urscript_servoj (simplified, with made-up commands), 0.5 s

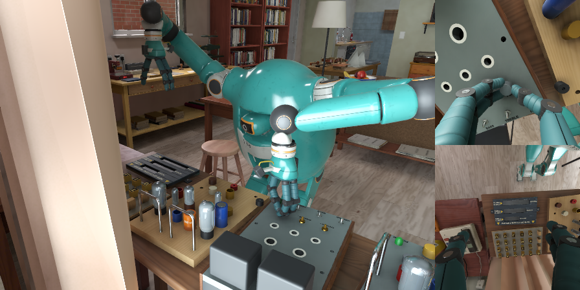R joints 19 128 37 110 133 -99 -46, 362 -299 322, 0 0 -100, 0 100 0, 126, tips 0 -75 146, 12 74 147, -12 74 147. L joints 111 88 -86 128 -88 79 -51, 423 269 76, 5 7 -100, -43 -90 -8, 9, tips 0 14 144, 12 -12 146, -12 -13 146. Torso joints 387. Base. Camera 1058 603 520, -70 -61 -36, -66 75 1
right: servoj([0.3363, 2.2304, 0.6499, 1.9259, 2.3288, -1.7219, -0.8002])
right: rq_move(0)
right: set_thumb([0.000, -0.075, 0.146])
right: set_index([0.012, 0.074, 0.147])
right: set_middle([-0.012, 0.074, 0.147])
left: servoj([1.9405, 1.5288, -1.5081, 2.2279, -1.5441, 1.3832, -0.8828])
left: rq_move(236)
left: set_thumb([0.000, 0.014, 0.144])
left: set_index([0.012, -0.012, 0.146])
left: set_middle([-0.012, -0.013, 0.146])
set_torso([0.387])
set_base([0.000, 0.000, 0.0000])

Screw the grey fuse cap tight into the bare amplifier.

right: servoj([0.3327, 2.2323, 0.6488, 1.9258, 2.3283, -1.7188, -0.8018])
left: servoj([1.9057, 1.5976, -1.4925, 2.2579, -1.5519, 1.2934, -1.9601])
left: rq_move(255)
left: set_thumb([0.000, -0.017, 0.127])
left: set_index([0.012, 0.011, 0.134])
left: set_middle([-0.012, 0.014, 0.133])
